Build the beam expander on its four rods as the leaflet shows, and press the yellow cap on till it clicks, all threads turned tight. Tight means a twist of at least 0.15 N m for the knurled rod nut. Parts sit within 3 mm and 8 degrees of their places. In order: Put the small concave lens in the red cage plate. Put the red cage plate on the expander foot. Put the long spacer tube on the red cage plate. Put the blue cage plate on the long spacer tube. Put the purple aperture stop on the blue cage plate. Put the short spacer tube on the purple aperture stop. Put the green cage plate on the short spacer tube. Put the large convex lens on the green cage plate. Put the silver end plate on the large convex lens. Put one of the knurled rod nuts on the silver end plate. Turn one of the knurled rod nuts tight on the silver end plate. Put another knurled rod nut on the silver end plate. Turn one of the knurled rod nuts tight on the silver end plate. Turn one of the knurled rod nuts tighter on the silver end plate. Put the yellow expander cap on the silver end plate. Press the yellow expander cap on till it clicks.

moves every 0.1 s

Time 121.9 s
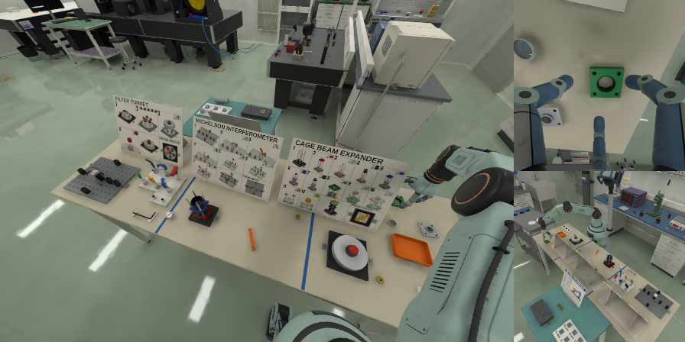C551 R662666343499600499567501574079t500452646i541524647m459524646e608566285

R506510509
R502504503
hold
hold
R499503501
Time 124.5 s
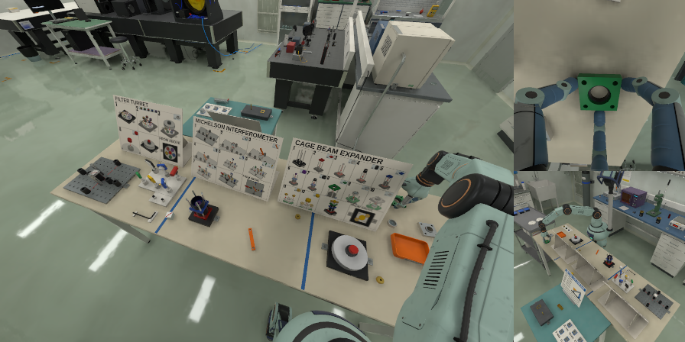C551 R663674345501600500567499574060t500459647i535521647m472517647e609574287

Rm505497500
Rm505497500
Rt500503499i496497499m503498498
Rt500508498i490494497m508495496
Rt500512497i485491496m512493494
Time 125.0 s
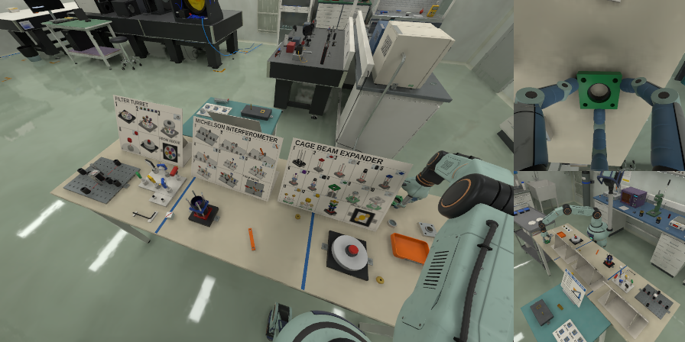C551 R663674345501600500567500574053t500461646i533520646m477513645e609574287

hold
Rt500511498i488491497
Rm508495497
Ri489490497
hold
R500492501
R500477503
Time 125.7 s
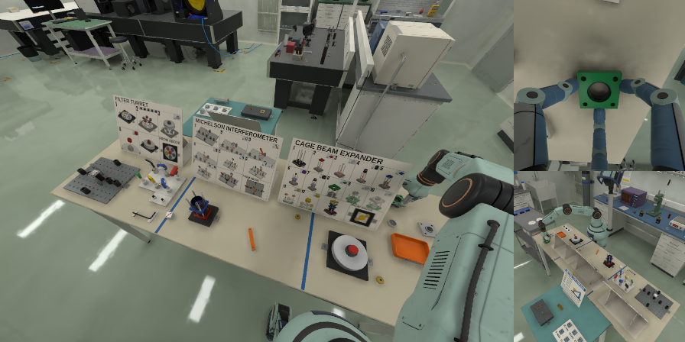C551 R663672346501600500567499574051t500461646i532520646m479512645e609573287

R499461505
R498449507
R498442507i489489496m507495497
R498440505
R498439502
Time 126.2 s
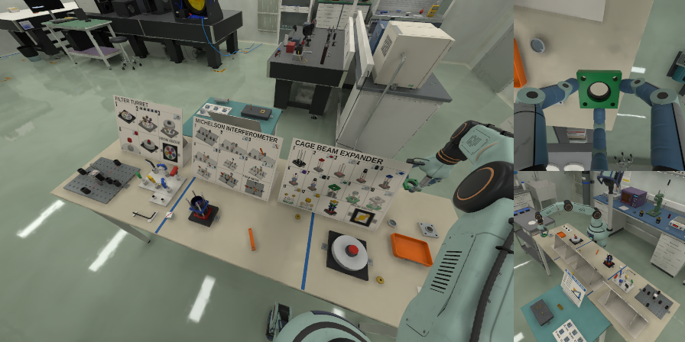C551 R662643349501600500567499574051t500461646i532520646m479512645e606562285

R497441499
R497441497
R497441496
R494441496
R488444495499498500500i490488496m507496498
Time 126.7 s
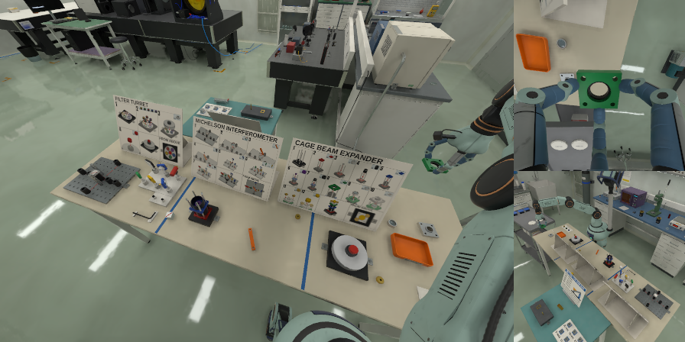C551 R660611348501600501566499575051t500461646i532520646m479512645e602553282

R474455495499495500500
R457474495499491501500
R444490495499489501500
R440498495500488500500
R440501495500488500500t500512497m505496498
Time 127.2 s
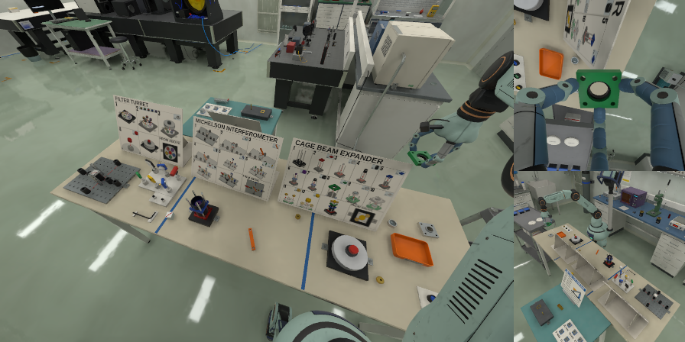C551 R634601345501600500552499586051t500461646i533519646m479512645e587532274

R440501495500487501500
R442501495499487501500
R440501495499488501500
R440501495500488501500
R440501495500487501500
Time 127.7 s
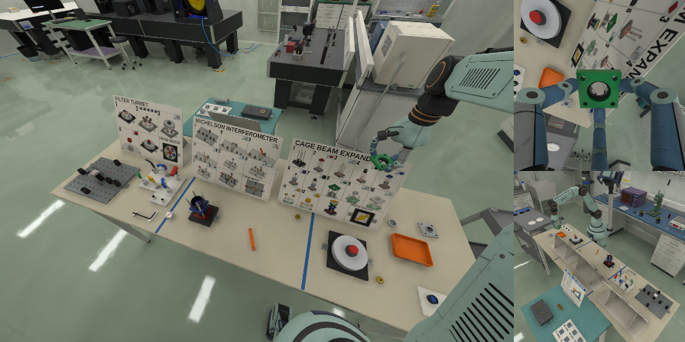C551 R601602343501600500530500595051t500461646i533519646m479512645e569519265

R441501495499488501500
R441501496499488501500
R440501496500487502500
R441501495500488502500
R442501495499488501500
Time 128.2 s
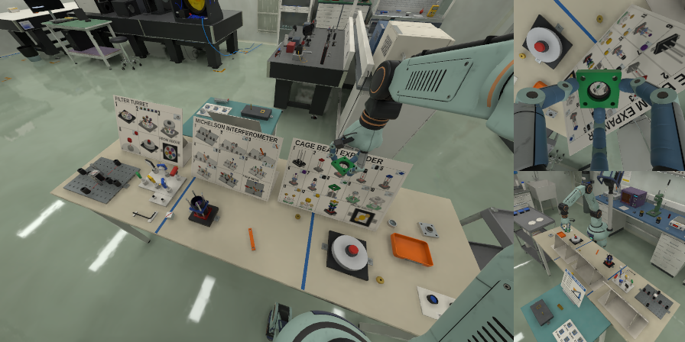C551 R569603341500600499507500600051t500461646i533519646m479512645e558514259

R442501496499488501500i489488496m504495498
R440501496500488501500
R440501496500488501500
R440502495500487501500
R441502495500487501500
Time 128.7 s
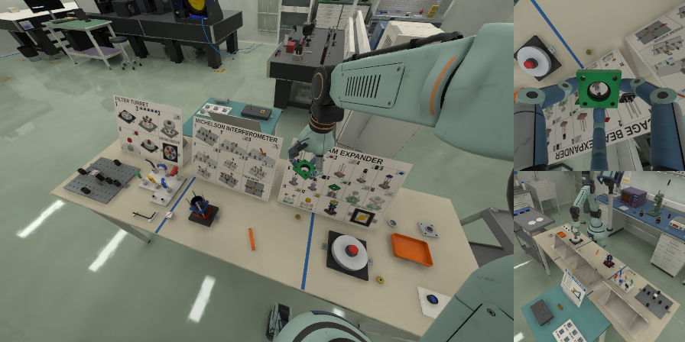C551 R537604338500600499484501599051t500461646i533519646m479512645e549513257

R440501495499488501500
R439501496499488502500
R441501496500488502500
R441501496500488501500
R440501495500487501500
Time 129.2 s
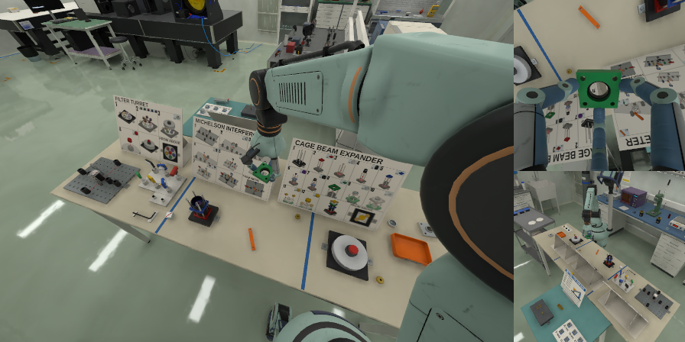C551 R504604336500600499462501592051t500461646i533519646m479512645e538515260

R440502496500487501500i490488496m504496499
R441502496500488501500
R441501495500488502500
R441501495500488502500
R441503496500488501500
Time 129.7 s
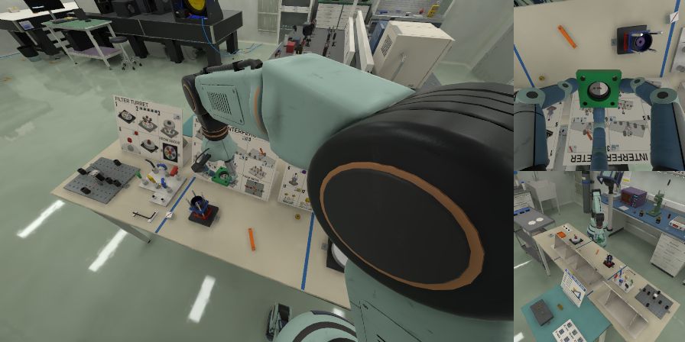C551 R472605334499600498441501581051t500461646i533519646m479512646e524521266

R446513498500490501500
R454529500500493501500
R462540504500496501500
R464543507
R468537508
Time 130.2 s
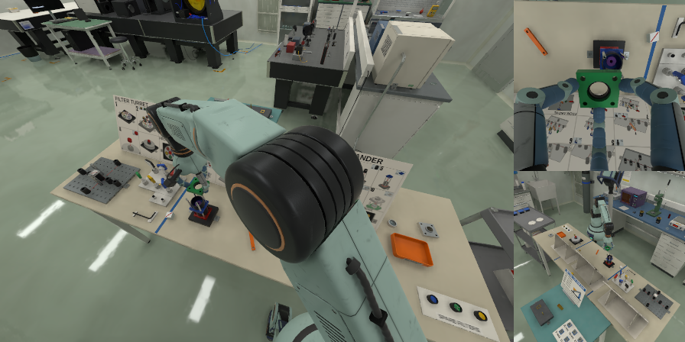C551 R448622335500600498434501575051t500461646i533519646m479512646e507535274

R473526506
R483514504
hold
hold
hold
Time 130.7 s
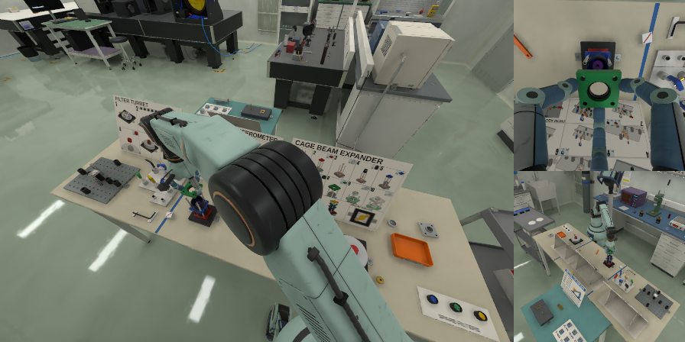C551 R442628337499600498434501575051t500461646i533519646m479512646e501543277

R500500500
R500501499
R500501498501501500500
R500501497
R500502496501501499500
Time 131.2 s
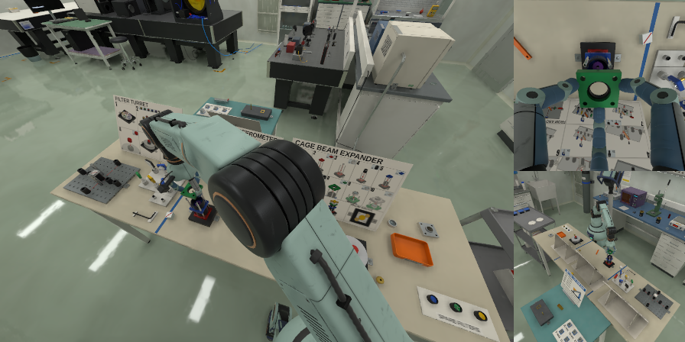C551 R442628336499600499435500576051t500461646i533519646m479512646e502542277

R500502496
R500502496501501499500
R501503497
R501504499
R500505500
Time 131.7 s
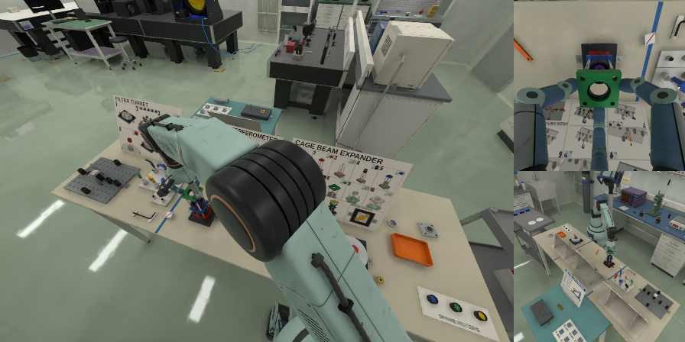C551 R442630335500600500436500577051t500461646i533519646m479512646e501541276

R500506500
R500505500
R500505500
R500505500
R500505500
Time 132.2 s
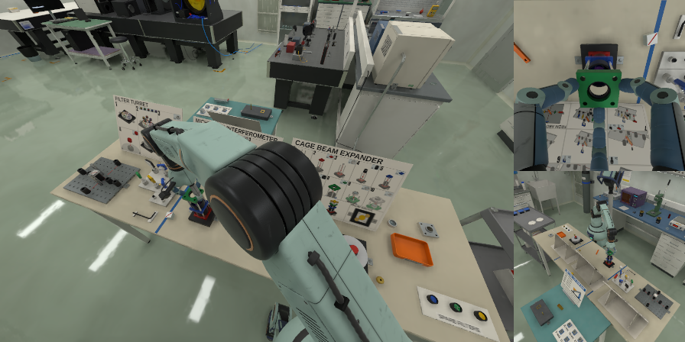C551 R442633335500600500436500577051t500461646i533519646m479512646e501542276

R500505500
R500505500
R500505500
R500505500
R500504500
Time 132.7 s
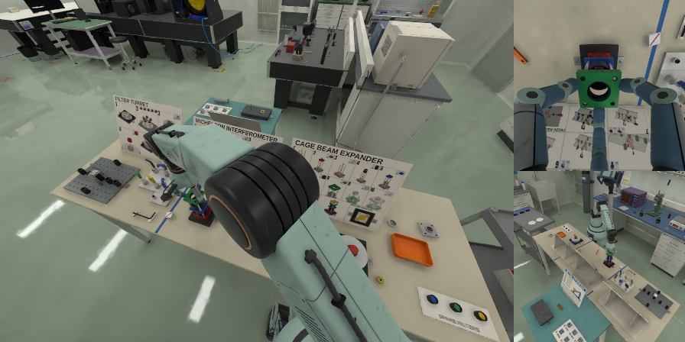C551 R442636334500600500436500577051t500461646i533519646m479512646e500543277

hold
hold
hold
R500508500
R500516500
R500518500i490487496m503497498
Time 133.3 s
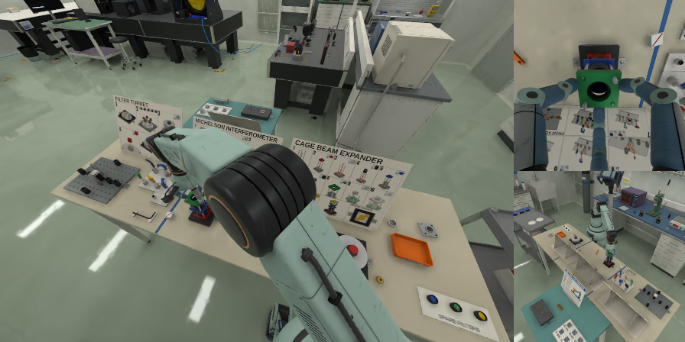C551 R442640335500600500436500577051t500461646i533519646m479512646e500545277

R500514500
R500508500
hold
hold
hold
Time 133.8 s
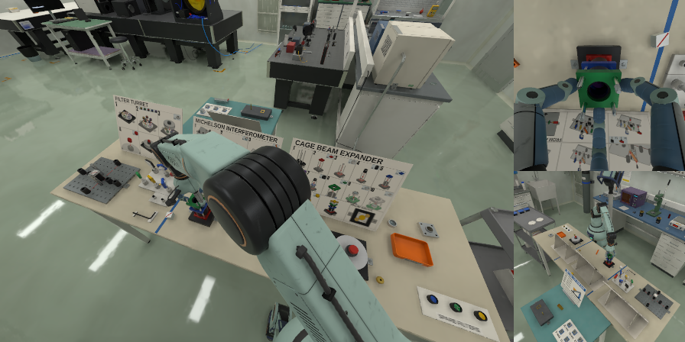C551 R442644335500600500436500577051t500461646i533519646m479512646e499546278

Rt500506498i495493498m502498499
Rt500501500i499500500m500500501
Rt500498500i502501500m498501500
Rt500496500i503502500m496502500
Rt500493500i507503500m488507500
Rt500493500i506503500m485509500
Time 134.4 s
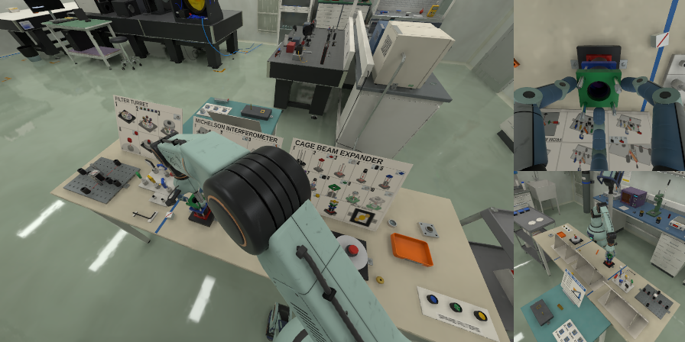C551 R442644335500600500436500577061t500456646i537521646m474515646e499546278

Rt500499500i502501500m488507500
Rt500502500
Rt500503500
hold
hold
R500484500
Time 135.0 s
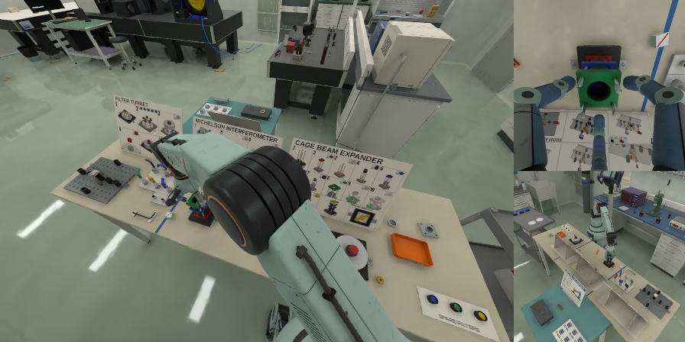C551 R442644334500600500436500577073t500455647i539522646m462522646e499546278

R502469500t500506500i495497500m505498500
R513463499500499500500t500501500i498499500m502499500
R526467498t500505499i493496499m507496499
R542478498500498500500t500505500i496498500m504498500
R555490497500497499500i496498500
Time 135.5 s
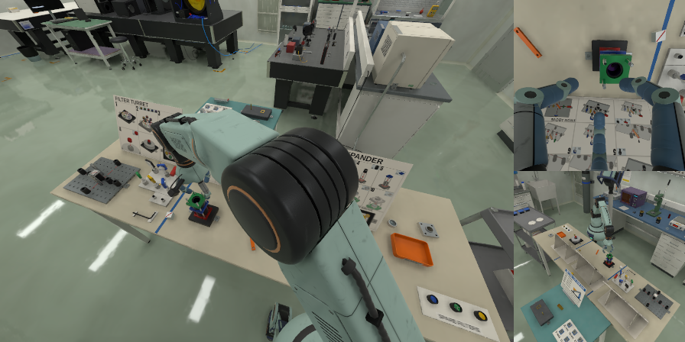C551 R453628334500600501434499575060t500461646i533519646m468519646e509534273

R559496497500497499500t500504501i497498501m503498501
R560497497t500501500i499500500m501500500
R561497496499498500500t500505499i493496499m507496499
R561496496499497499500t500501500i499500500m500500501
R560496497500497499500t500505499i495497499m505497499
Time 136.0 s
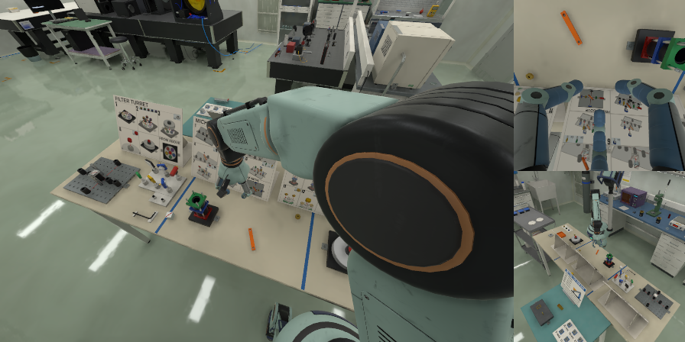C551 R486626331500600501431499572049t500466646i528516646m472516646e527521267

R560496497500497499500t500500501i501501501m499500501
R559496497499497499500m499500500
R560497497499497499500
R560497497500497499500i501500500
R559496497500498499500
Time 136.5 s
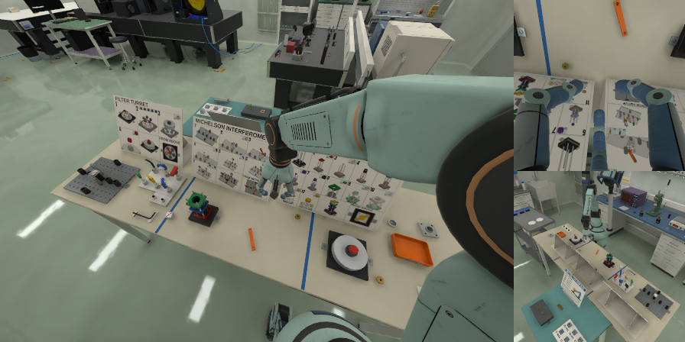C551 R518624329499600501427499568051t500466647i529517647m471516646e542514259

R560496496500498499500
R560497497500497499500
R560496497499497499500
R561496497499497498500
R561497497500497498500
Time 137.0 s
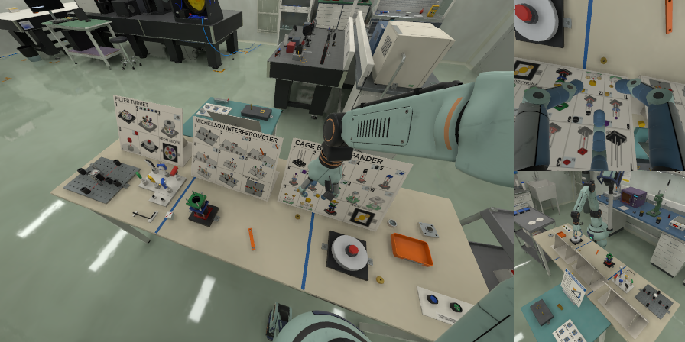C551 R551622327499600500423499564051t500466647i529517647m471517646e552511253

R560497497500498499500
R559496497500498499500
R560496498500497499500
R560496498500497499500
R561496497499497499500
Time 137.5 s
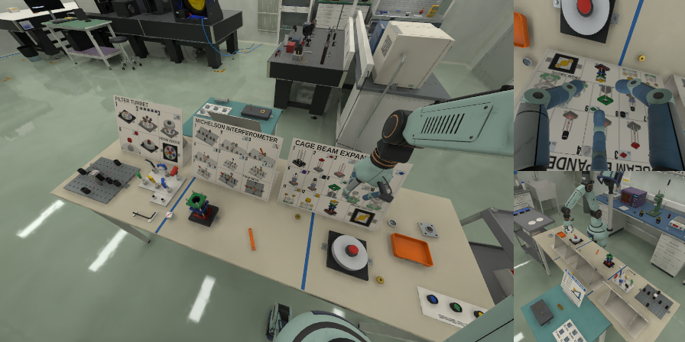C551 R583620324499600501420499560051t500466647i529517647m471517646e561512253

R561496497
R561497497500498499500
R561497497500497499500
R561496497500497498500
R561496498500497498500
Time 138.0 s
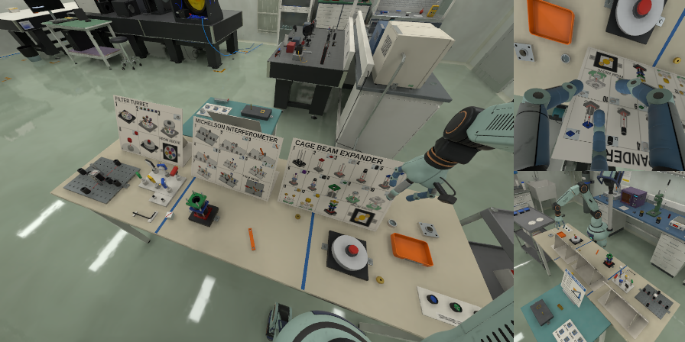C551 R616618322499600501417499556051t500466647i529517647m471517646e573516257

R559499498499497499500
R554511498
R545525498500498499500
R527542499
R510555501
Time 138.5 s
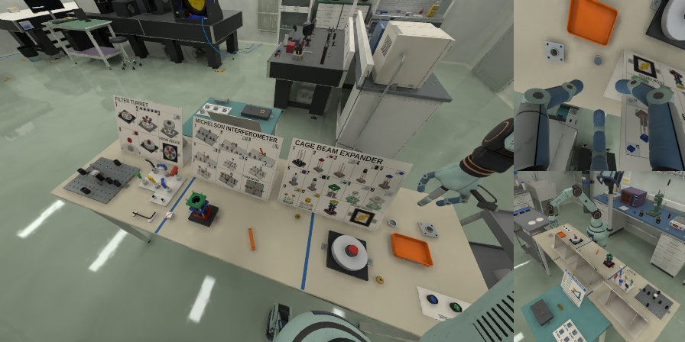C551 R641627320499600500415500553051t500466647i529517647m471517646e588525264

R501561501
R499561501
R500560501
R500557501
R499544501
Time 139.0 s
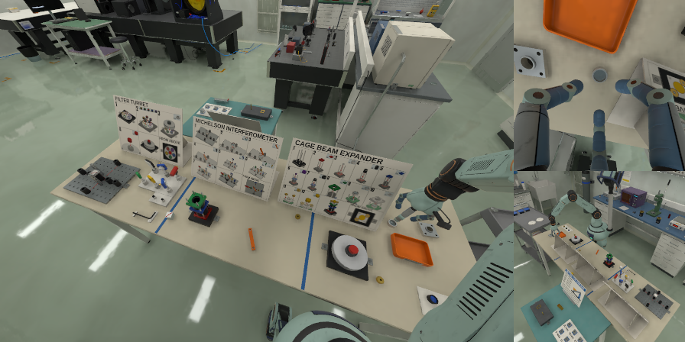C551 R642660320500600500415500553051t500466647i529517647m471517646e597539274

R499530500
R500515500
R500505500
R500500500
hold
R500501500
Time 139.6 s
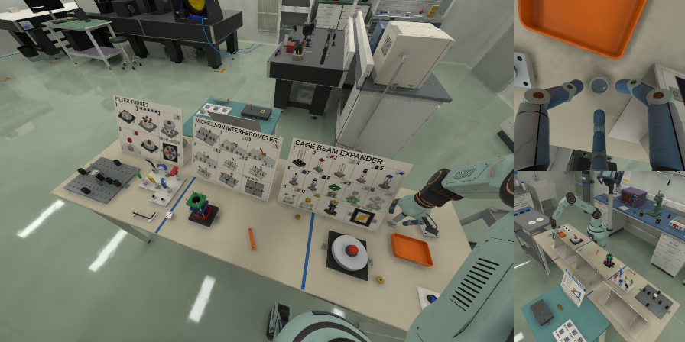C551 R642668320500600500415500553051t500466647i529517647m471517646e599543276

R500507500
R500514501
R500515501
R500511500
R500505500
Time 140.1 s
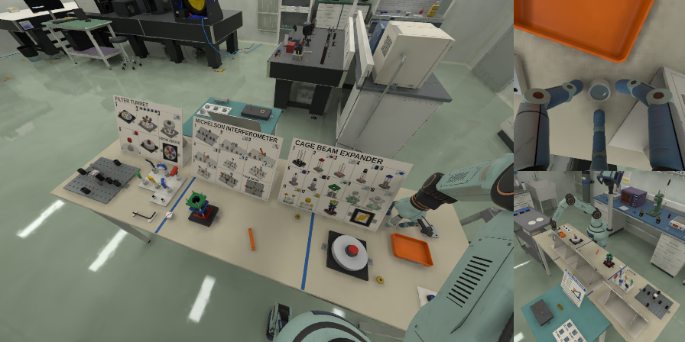C551 R642673320500600500415500553051t500466647i529517647m471517646e601546278

hold
hold
Rt500506499i495498500m504498500
hold
Rt500506500i495498500m504498500
Rt500505500i496497500m504498500
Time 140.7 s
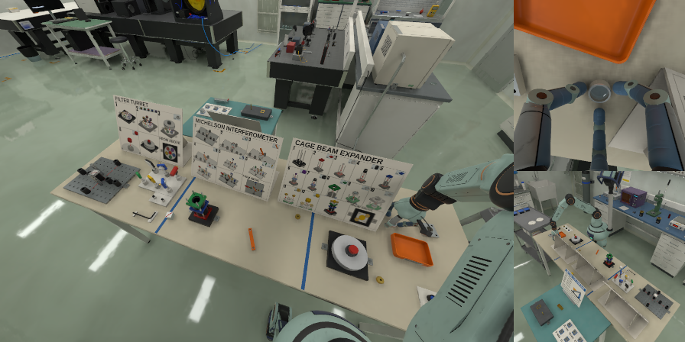C551 R642674320500600500415500553041t500472646i525515647m474515646e601546278

Rt500505500i496497500m504498500
Rt500505500i496497500m504498500
Rt500502500i498499500m504498500
Rt500499500i500500499m504498500
Rm504498500
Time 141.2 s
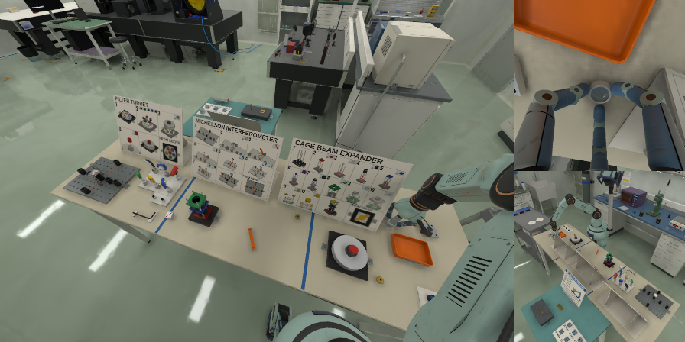C551 R642674320500600500415500553033t500476647i522513647m480512646e601546278

Rm504498500
Rm504497500
Ri501500500m504497500
Rm504497500
Rm504498500
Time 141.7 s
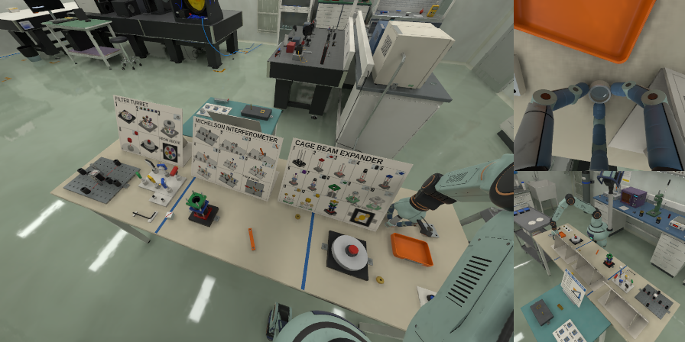C551 R642674320500600500415500553030t500475647i523513646m485508647e601546278

Rt500501499m501500499
Rt500505499i496498499m504498498
Rt500507498i493496498m506496497
Ri492495497m507496496
hold
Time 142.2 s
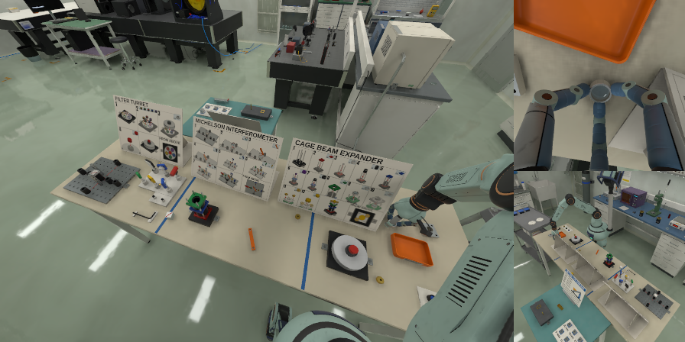C551 R642674320500600500415500553026t500477647i522513646m487507646e601546278

hold
R499485500t500506498i492495497
R499467500
R500452499t500506497m507496497
R500444499500500501500t500507497i491495496
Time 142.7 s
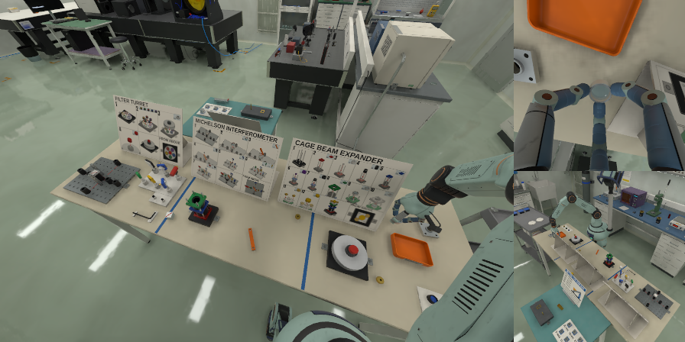C551 R642661320501600500415500553026t500477646i522513646m488507646e597539274

R499441500t500508497i490494496m509496496
R497441500i490493496m509495495
R490442500500498500500
R481445501500496500500
R468453501499494500500
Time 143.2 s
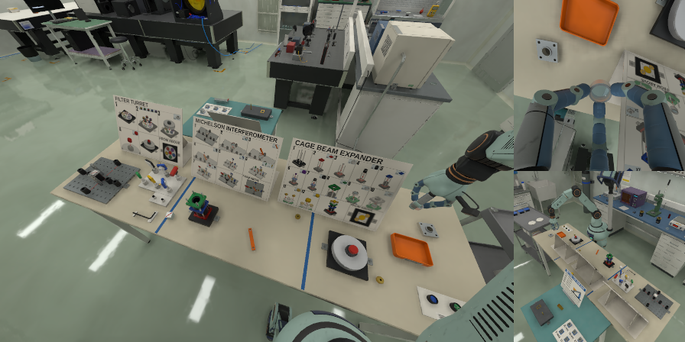C551 R637630321500600501414500550025t500477646i522513646m488507646e586524264

R456463502499492500500
R447477503499491501500
R442488503500490501500
R440497503500489501500
R440502504499489500500m509496496
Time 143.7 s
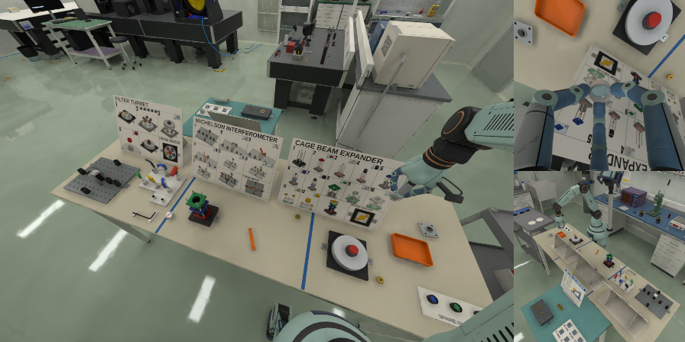C551 R609618322501600501406500534025t500477646i522513646m488507646e569514255

R440504504499489500500
R439504504500489501500
R440503503500489501500
R439503503500489501500
R439504503500489501500
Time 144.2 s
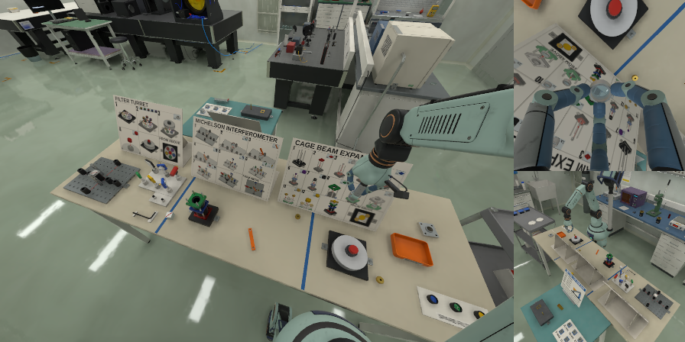C551 R576620324502600500401502514025t500477646i522513646m488507646e558511252

R440504504500489501500
R439503504500489501500
R439503503500489501500
R438504503500489501500
R438504504500489501500
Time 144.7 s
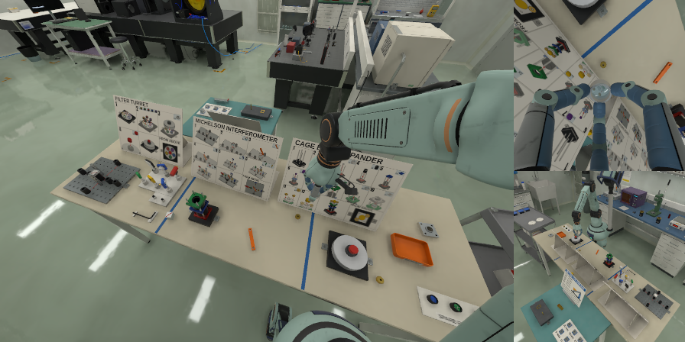C551 R544621326502600500400502494025t500477646i522513646m488507646e550511253

R439503504500489501500
R438503504499489501500
R439503503499489501500
R439504503500489501500
R440504503500489501500t500508497m509497496
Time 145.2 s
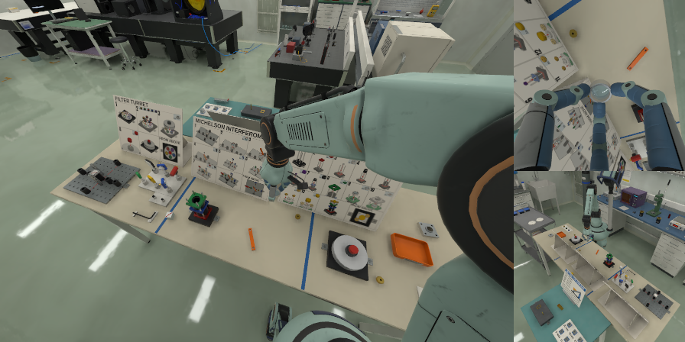C551 R511623328502600500404502474025t500477646i522513646m488507646e539515260

R439504504500489501500
R438503504500489501500
R439503504500489501500
R440504503500489501500
R441504503500490501500
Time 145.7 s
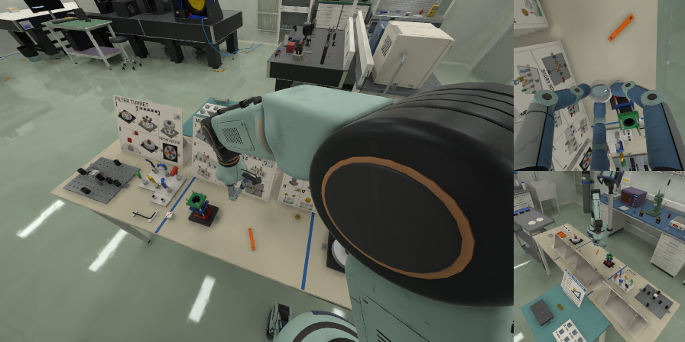C551 R478624330502600500411502454025t500477646i522513646m488507646e523523268

R440503503500490501500
R439503504500489501500
R439503503500489501500
R444504503500490501500
R460508502500493501500
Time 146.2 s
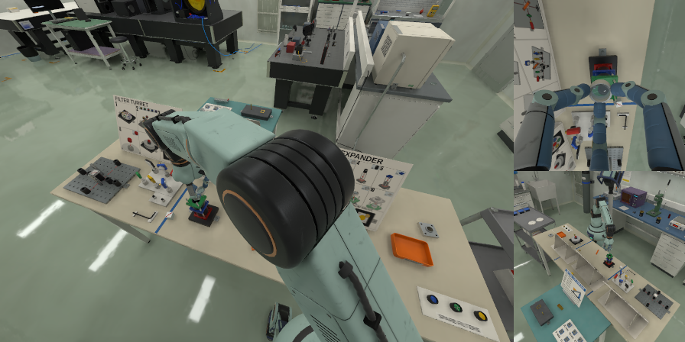C551 R446626333502600499422501438025t500477646i522513646m488507646e504538274

R478512501500496501500
R490509501500498501500
hold
hold
hold
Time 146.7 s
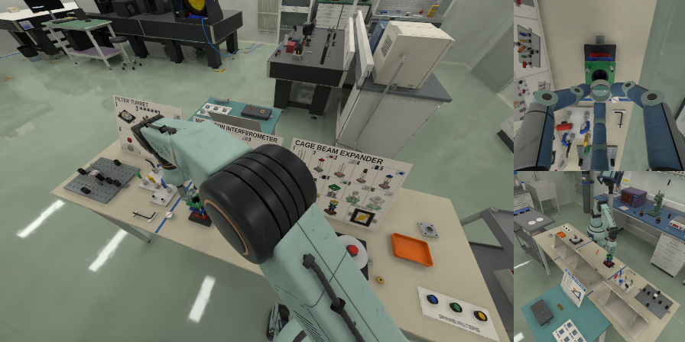C551 R440630333502600499424501435025t500477646i522513646m488507646e499543275

R500510501
R500520501500500501500
R500523501
R500520500
R500511500i489492495
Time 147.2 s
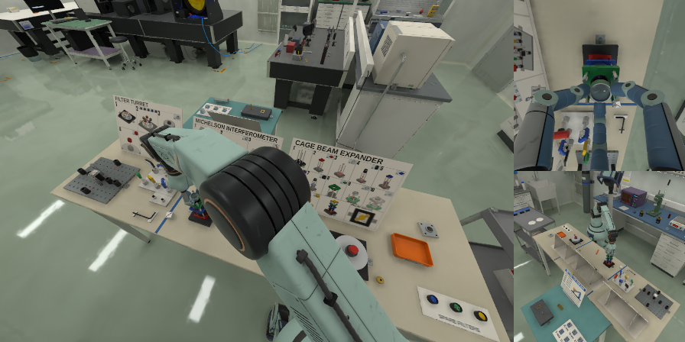C551 R440638333501600499424500435025t500477646i522513646m488507646e498545277

hold
R500500500
hold
hold
R500502500
R501504499
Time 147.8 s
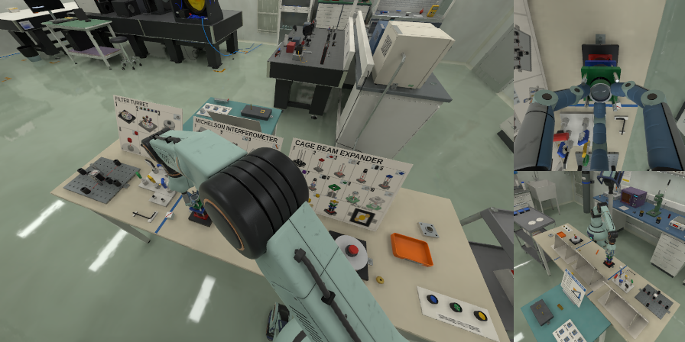C551 R440640333501600499424500435025t500477646i522513646m488507646e498546277

hold
hold
hold
hold
R500501500
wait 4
R500501500
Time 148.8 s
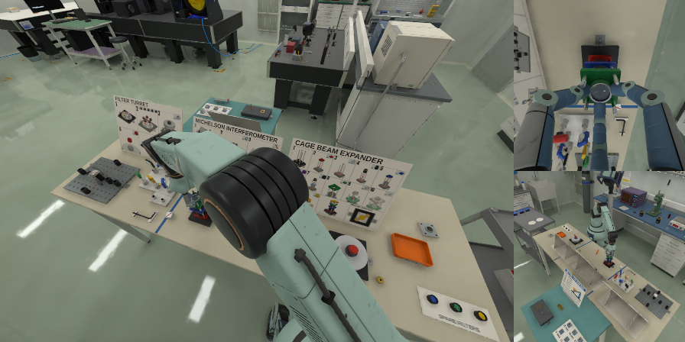C551 R440640333501600499424500435025t500477646i522513646m488507646e498546277

R500502500
R500502500
R500502500
R500502500
R500500500
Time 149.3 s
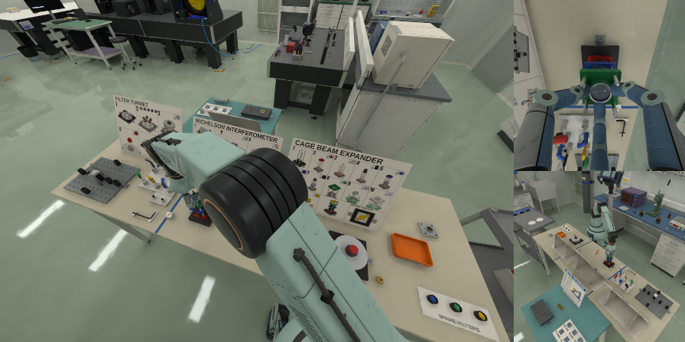C551 R440641333501600499424500435025t500477646i522513646m488507646e498546277

hold
Ri489493495m508497497
hold
hold
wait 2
Rt500504499i495497498m504499498
